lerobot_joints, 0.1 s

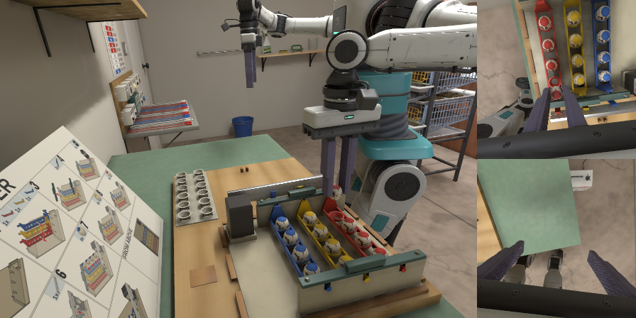R joints 95 28 -79 101 -83 102 -106, 430 -95 247, 0 0 -100, 0 -100 0, 128. L joints 106 120 -109 131 -99 91 -58, 216 475 109, 0 0 -100, 94 35 0, 25. Torso joints 385. Base. Camera 323 987 396, 15 -91 -39, -99 -13 -7
{"right_j1.pos": 95.0, "right_j2.pos": 28.3, "right_j3.pos": -78.8, "right_j4.pos": 101.1, "right_j5.pos": -82.9, "right_j6.pos": 102.4, "right_j7.pos": -106.0, "right_grip.pos": 100, "left_j1.pos": 106.0, "left_j2.pos": 120.1, "left_j3.pos": -109.3, "left_j4.pos": 130.8, "left_j5.pos": -99.3, "left_j6.pos": 90.9, "left_j7.pos": -57.7, "left_grip.pos": 19, "t1.pos": 385.4, "forward.pos": 0.0, "left.pos": 0.0, "turn_left.pos": 0.0}

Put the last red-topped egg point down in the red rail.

{"right_j1.pos": 95.0, "right_j2.pos": 28.3, "right_j3.pos": -78.8, "right_j4.pos": 101.1, "right_j5.pos": -82.9, "right_j6.pos": 102.4, "right_j7.pos": -105.9, "right_grip.pos": 100, "left_j1.pos": 104.8, "left_j2.pos": 120.4, "left_j3.pos": -116.1, "left_j4.pos": 129.5, "left_j5.pos": -104.2, "left_j6.pos": 84.6, "left_j7.pos": -58.2, "left_grip.pos": 17, "t1.pos": 385.2, "forward.pos": 0.0, "left.pos": 0.1, "turn_left.pos": 0.0}
